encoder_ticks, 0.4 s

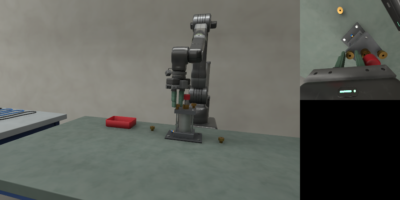R joints 2 20 97 0 63 127, 454 -81 164, 0 0 -100, -77 63 0, 30. Torso joints 446. Base. Camera 1302 32 300, -95 -28 -14, -28 96 3
2073,2275,3156,2045,2763,3496,30,446,0,0,2048

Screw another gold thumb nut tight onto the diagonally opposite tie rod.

2074,2274,3157,2045,2760,2859,30,446,0,0,2048
